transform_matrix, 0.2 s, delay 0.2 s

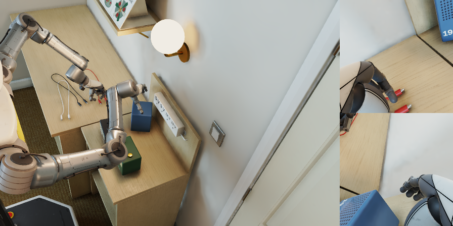R 725 182 942, 37 -20 -91, 46 89 0, 104, tips 7 -27 126, 25 128 124, 6 129 125, -12 129 121. L 565 427 791, 1 -14 -99, -100 -8 0, 12, tips 16 -31 122, 18 -71 123, 7 -47 80, -11 -43 71. Base. Camera 167 -875 2153, 40 56 -73, 88 -46 13
right matrix: -0.809 0.458 0.370 0.725 0.414 0.889 -0.195 0.182 -0.418 -0.005 -0.908 0.942; gripper: 0.104; thumb: 0.007 -0.027 0.126; index: 0.025 0.128 0.124; middle: 0.006 0.129 0.125; ring: -0.012 0.129 0.121
left matrix: 0.077 -0.997 0.012 0.565 -0.987 -0.077 -0.143 0.427 0.144 -0.001 -0.990 0.791; gripper: 0.012; thumb: 0.016 -0.031 0.122; index: 0.018 -0.071 0.123; middle: 0.007 -0.047 0.080; ring: -0.011 -0.043 0.071
base: 0.000 0.000 0.000

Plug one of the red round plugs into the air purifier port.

right thumb: 0.007 -0.026 0.125; index: 0.025 0.129 0.125; ring: -0.012 0.128 0.122
left matrix: 0.070 -0.997 0.012 0.576 -0.987 -0.071 -0.143 0.431 0.143 -0.001 -0.990 0.763; thumb: 0.017 -0.031 0.122; ring: -0.011 -0.044 0.072
